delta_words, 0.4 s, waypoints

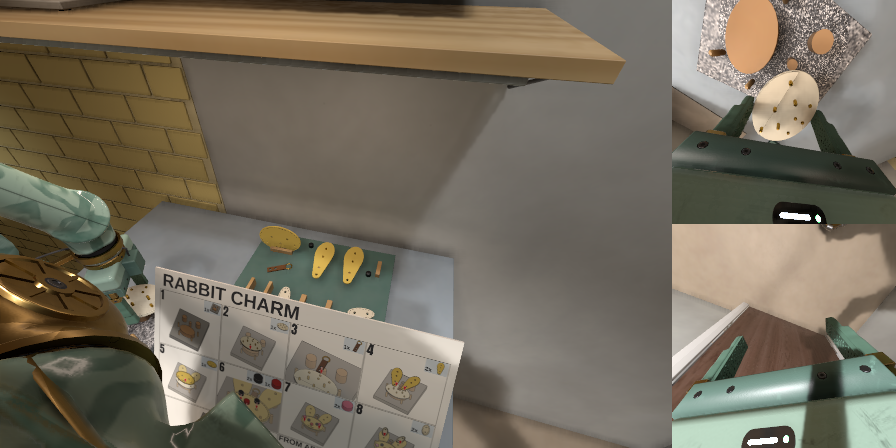R 557 549 -399, 0 100 0, -34 0 94, 110. L -390 512 362, 1 100 0, -26 0 96, 81. Base. Head 40 41. Camera 604, 0 66 75, 100 0 0

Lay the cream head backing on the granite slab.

R away 1 tipaway 0 L left 48 down 8 near 66 ccw 4 close 1 B500500500 E499500
